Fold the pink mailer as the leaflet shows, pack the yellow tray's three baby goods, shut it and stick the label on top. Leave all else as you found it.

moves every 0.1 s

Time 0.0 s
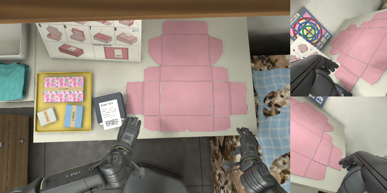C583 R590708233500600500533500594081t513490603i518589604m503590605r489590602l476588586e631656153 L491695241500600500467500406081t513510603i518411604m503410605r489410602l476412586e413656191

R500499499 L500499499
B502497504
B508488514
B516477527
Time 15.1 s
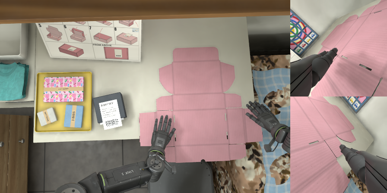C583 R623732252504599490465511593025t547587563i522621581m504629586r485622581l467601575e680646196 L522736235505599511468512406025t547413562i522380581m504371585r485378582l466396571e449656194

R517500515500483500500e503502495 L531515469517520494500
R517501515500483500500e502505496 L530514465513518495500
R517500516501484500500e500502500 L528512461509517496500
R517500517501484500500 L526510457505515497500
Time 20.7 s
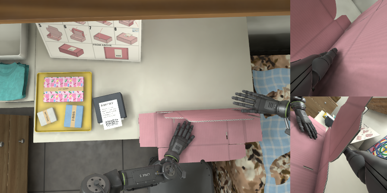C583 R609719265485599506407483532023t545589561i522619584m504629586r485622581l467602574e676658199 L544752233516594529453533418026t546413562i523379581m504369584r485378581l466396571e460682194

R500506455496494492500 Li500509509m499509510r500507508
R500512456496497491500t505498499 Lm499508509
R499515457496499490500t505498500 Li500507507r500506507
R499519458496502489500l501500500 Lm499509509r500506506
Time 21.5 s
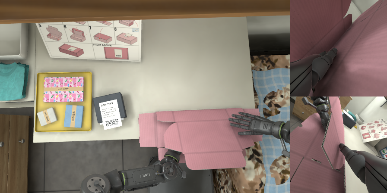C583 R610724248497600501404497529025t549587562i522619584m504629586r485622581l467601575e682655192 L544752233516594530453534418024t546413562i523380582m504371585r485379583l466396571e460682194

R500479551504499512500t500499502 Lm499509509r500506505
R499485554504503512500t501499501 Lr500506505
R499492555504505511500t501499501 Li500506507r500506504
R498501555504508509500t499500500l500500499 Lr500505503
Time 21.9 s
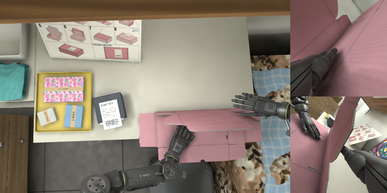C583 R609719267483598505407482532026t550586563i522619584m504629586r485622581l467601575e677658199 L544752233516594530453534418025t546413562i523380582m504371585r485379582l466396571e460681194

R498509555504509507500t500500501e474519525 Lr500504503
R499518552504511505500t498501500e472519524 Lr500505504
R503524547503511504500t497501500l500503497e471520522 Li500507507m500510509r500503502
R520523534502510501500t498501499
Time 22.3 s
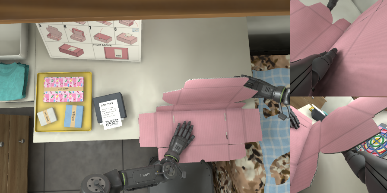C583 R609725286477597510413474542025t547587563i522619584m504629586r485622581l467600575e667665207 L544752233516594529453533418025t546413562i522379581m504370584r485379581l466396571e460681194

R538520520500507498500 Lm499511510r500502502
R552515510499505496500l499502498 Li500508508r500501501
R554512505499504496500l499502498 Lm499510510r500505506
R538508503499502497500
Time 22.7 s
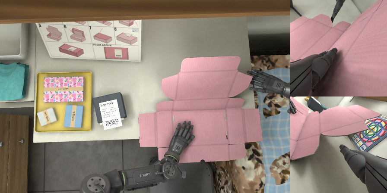C583 R627730290481597511415478548025t547587562i522619583m504629586r485622581l466603572e665668208 L544752233516594529453533418025t546413562i522379581m504370584r485378581l466396571e460681194

R518504501l500502498
R504501500l500501499 Li500508508m500510511r500503504
hold
Lm499512512r500504505
hold
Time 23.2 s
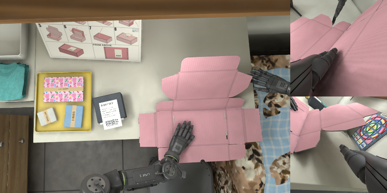C583 R629731290481598510415479548025t547587562i522619583m504629586r485622581l466604571e665669208 L544752233516594529453533418026t546413562i523379581m504370584r485378581l466396571e460681194

Lm499513512r500505506
Li500508508r501506507
R499499501i500502497 Lr501505506
Ri500501498
Lm499513512
R499500500
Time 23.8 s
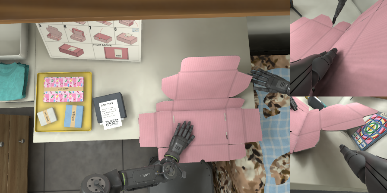C583 R629731290482598510415479548024t547587562i522618584m504629586r485622581l466604571e664669208 L544752233516594529453534418025t546413562i523380582m504371585r485378582l466396571e460682194

hold
hold
R511491484498502496500 L498492497
R521483468496503492500e536474473 L498477497494500503500r500505505
R524480451495505491500e545466463 L499468496487501508500m499512511r500505505
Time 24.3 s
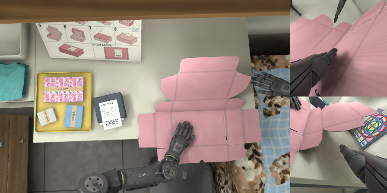C583 R634728284488599508415485551024t547587562i522618584m504629586r485622581l466604571e670665204 L544748233515595526453530417017t546413562i522386588m503380594r486383587l466396571e459679195

R518484442494505492500 L499465494480502512500i500499499m500510508r500498497
R509491438494505493500 L499465493476503515500i500494494m501494495r500495495
R502496437494505493500 L500466493474504516500i500493493m501488489e515447537
R498498437495505494500 L501466496474505517500
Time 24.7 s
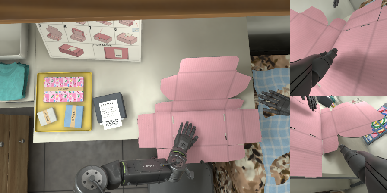C583 R638725263498600502418497557024t547587562i522618584m504629586r485622581l466604571e684655189 L543736230498600498447497415022t546413562i523381583m504375590r485378582l466396571e461664205

R497499436495506494500 L502467499475507517500m500494494r500500499
R496500436495506495500 L505472505480514515500r500499499
R493502436495506495500 L508479511486521511500m500499499r500500499
R486507439497506497500 L510486518492526506500
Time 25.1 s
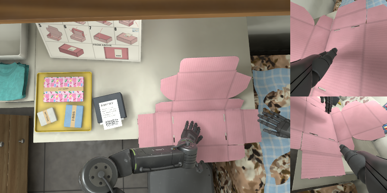C583 R637726240504600497422505563025t547587562i522619584m504629586r485622581l466604571e690650173 L544727232479595478436469430024t546413562i522380582m504372586r485378582l466396571e469648215

R478511442500506500500 L511491522496529503500
R470516446503507503500 L512494524498530502500
R465519450504507505500 L512496524500529500500e520492511
R462521452505507506500 L511500523502525494500
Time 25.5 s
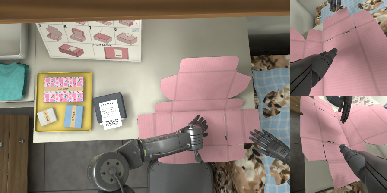C583 R627732222501600500428501570025t547587562i522619584m504629586r485622581l466604571e692649164 L549725241470594484416466457024t546413562i522380581m504371586r485379582l466396571e477643220

R461521453505507506500 L508504523505521487500
R460521453506507506500 L505508522506517483500
R462519456506507506500 L504509521506516481500
R473512470505505505500 L504510522505516481500
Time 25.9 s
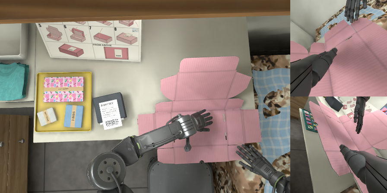C583 R614739206495600507435492575025t547587562i522619584m504629586r485622581l466604571e691655166 L552728249488599495404487476025t546413562i522380581m504371586r485379582l466396571e475648218

L504509521505515481500
R496501496 L502507515504510487500
hold
L500501501502501498500
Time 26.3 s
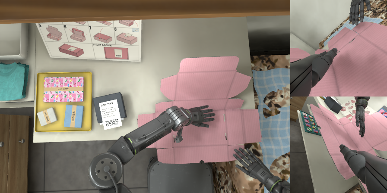C583 R612740204493599508436489576025t547587562i522619584m504629586r485622581l466604571e691657166 L553730255501600500401501487025t546413562i522380581m504371586r485379582l466396571e473657216

Ri500502497
R500499500
L499499499
hold
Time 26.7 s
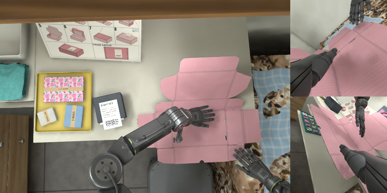C583 R612740204493599508436489576025t547587562i522619584m504629586r485622581l466604571e691657166 L553730255502600501401502487025t546413562i522380581m504371586r485379582l466396571e472658216

hold
hold
B496500500
B483501501
B468502502
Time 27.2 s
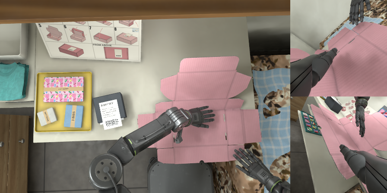C583 R612740203493599508436490576025t547587562i522619584m504629586r485622581l466604571e691657164 L553730254502600500401502487025t546413562i522380581m504371586r485379582l466396571e472657213

L499497494 B460502502
B462502502
B474501501
hold
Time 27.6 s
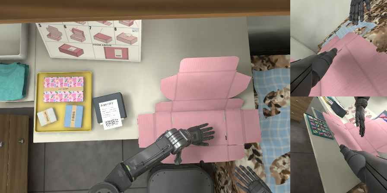C583 R611739185493599509435489575025t547587562i522619584m504629586r485622581l466604571e690657149 L552729235502600502401502486025t546413562i522380581m504371586r485379582l466396571e471657197

hold
hold
hold
hold
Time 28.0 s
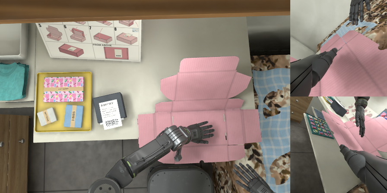C583 R611740188493599508435490575025t547587562i522619584m504629586r485622581l466604571e690657150 L552731238502600500401502486025t546413562i522380581m504371586r485379582l466396571e472658198

hold
hold
hold
hold
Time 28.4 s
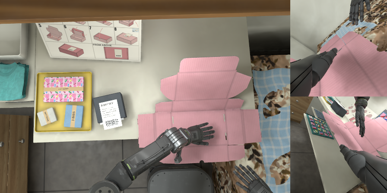C583 R611740187493599508435489575025t547587562i522619583m504629586r485622581l466604571e690657149 L552730237502600501401502486025t546413562i522380581m504371586r485379582l466396571e472658197

hold
hold
Lt502501501
Lt517513506i499502502m500501501r500500501
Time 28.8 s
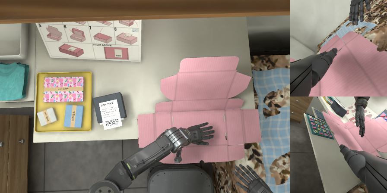C583 R611740186493599508435489575025t547587562i522619583m504629586r485622581l466604571e690657149 L552730237502600501401502486025t546413562i522380581m504371586r485379582l466396571e472657197

Lt525539519i497506505m500504502r501502502l501500500
Lt512568531i496508507m500513505r502505504l504499500
Lt478586529i496508506m500516504r504509505l506498499
Lt445583510m500511501r503505502l506498498
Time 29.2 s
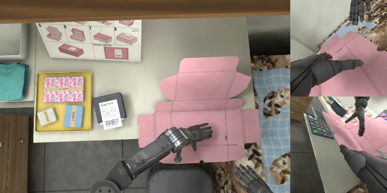C583 R611740187493599508435489575025t547587562i522619583m504629586r485622581l466604571e690657149 L552730237502600501401502486077t564476594i519388588m504384591r488384586l470395570e472657197

Lt451553498m500505499l504499499
Lt470527490r501502501
Ri500501498 Lt489510493
Lt497504495r500502501
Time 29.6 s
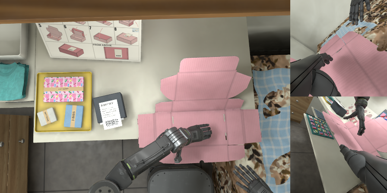C583 R611740187493599508435489575025t547587562i522619583m504629586r485622581l466604571e690657149 L552730237502600501401502486081t515530592i517390590m504389590r490388587l474395570e472657197

Ri500502497 Lt497502497
R494502497501500500500i501502497 L500500503t499496503i500505504m500504504r500506504l501503504
R482506493503500502500 L499503512t499491508i500510508m500510508r500511508l502508509
R470512489504500504500 L499505521t500489509i500512509m500512509r500512509l502509509
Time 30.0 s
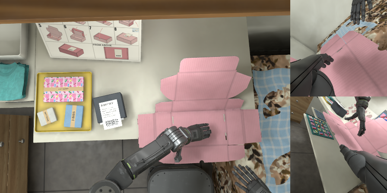C583 R609741186493599510435488575025t547587562i522619584m504629586r485622581l466604571e690659151 L552730238502600500401502486081t513527593i517394593m504393594r490394592l475398573e472658198

R464519489505499505500i500502497 L499507526t500492506i500512508m500512508r500512508l501510509
R465525492505498505500 L499510524t500495503i500513508m500512508r500512507l501510508
R470532497506498505500 L499517517t500496501i500512506m500512505r500512505l501510508
R474535503505498504500 L499520510t500495502i500507503m499511503r500510503l501508506
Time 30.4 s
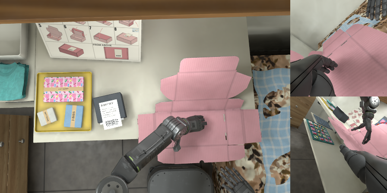C583 R598748183487598515435481574025t547587562i522619584m504629586r485622581l466604571e684673156 L552733246502600500401502486081t513519599i517407603m504407604r490407600l476409583e477663199

R476532511504498504500 L500518504t500494504i500506502m499505501r500503501l500504503
R475524520503498503500e478526519 L500513501t500493504m500503500r500502500l500502501
R475513528e479518524 L500511499t500494503m500501500
R478500528e484509525 L499508499t500494502
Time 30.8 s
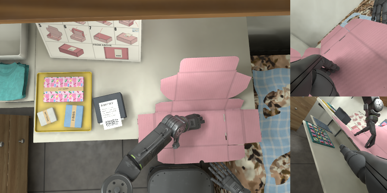C583 R589758188482597519434474571025t547587562i522619584m504629586r485622581l466604571e676684162 L552739248502600500401502486081t512512603i517417606m503415605r490414602l477416588e480667199

R487484518499500499500 L499507499
R495472508498499498500 Lt500495501m500502501
R500465504497499497500 Lt501482503i500505501m500506501
R501463506496498496500 Lt501469503i500512502m500510501
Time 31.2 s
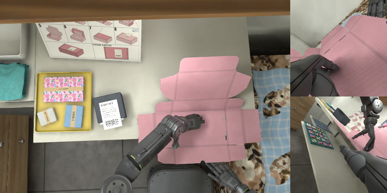C583 R585753194484597517434476571025t547587562i522619584m504629586r485621583l466604571e675681167 L552740249503600501401503486081t512511603i517417606m504414604r490415602l477417588e480668199

R501464511496498495500l500500499 Lt501467504i500514502
R500465516496498495500l500500499 Lt501477503i500507500m500506501
R500468521496499496500l500501499 Lt500487502i500500499m500500501
R500472525496499495500l500502497e498476522 Lt501495501i500495499m500497501
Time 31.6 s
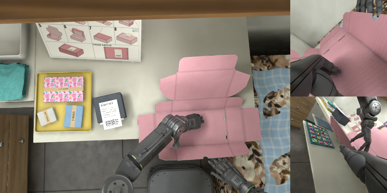C583 R586740199489599511431485571025t547587562i522619584m504629586r485620584l467600575e677673172 L552739249501600501401501486065t512501606i517426608m503422605r490415602l477417588e480667199

R499477529495499494500r500503497l500503496e494476526 L499509497500500499500t500498500i501494498m500496500
R498481531494499493500l499504495e490475530 Lt501500500i501494498m500495500
R498486532492501491500r499504496l498504494e486478531 Lt500501500i501493498
R497491533490501490500r498507492l498503494 Lt501502500
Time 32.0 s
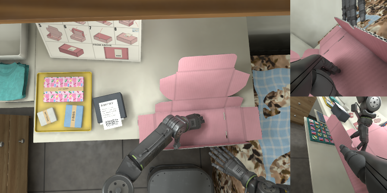C583 R586734207496600504430494571025t547587562i522619584m504629586r487618587l467602573e674665182 L552739249501600501401501486067t511502605i516424608m503420605r490415602l477416588e480667199

R497497532490502489500r496508490l499501498 Lt501503499m500497500
R498500523493501492500r496507491l500499500 L498508498i501493498
R500499502500501500500r495504494
R501499483507500506500r495503495l500499501
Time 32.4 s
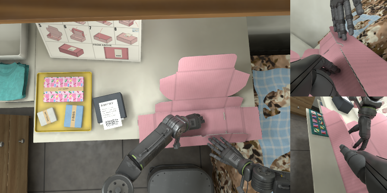C583 R585733216506600494431509571025t547587562i522619583m504629586r488622582l467601574e669661189 L552739249501600501401501486070t512503605i516423607m503418605r490415602l477416588e481667199

R502502470511499510500r494503494l500502497 Lt501503500i501493498
R502508465511499511500 Lm500498500
R501515464510500510500r495502495
R507518467508502509500r497500498
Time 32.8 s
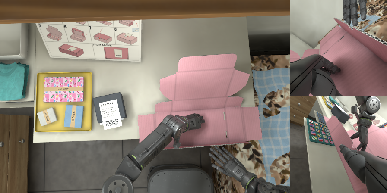C583 R586734206495600506429493571025t547587562i522619583m504629586r484623581l467601575e675668178 L552739249501600501401501486070t512503605i517423607m503418605r490415602l477416588e480667199

R522515472508505508500r498501496 Lt501501500i501495499m500499501
R538508479507508507500r502500499e527491452 Lt501500500
R547503486506510505500r503500500 Lt501499501i501496499
R550501493504511503500 Lt501497500i501499499m500500501
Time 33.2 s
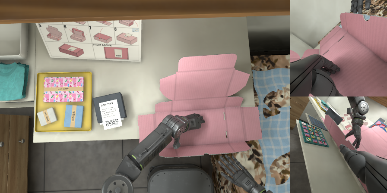C583 R596738197486598517437478575025t547587562i522619583m504629586r484621583l467601574e684667162 L552739249502600501401502486072t512503605i517420607m503417605r490415602l477416588e480667199

R550500498503511502500r501500500 Lt501496501
R549499501502512501500r501500500 Lt501498501i500498499
R549498503502512501500 Lt501499500i500497499m500499500
R547497506502513501500r500500499 Lt501499500
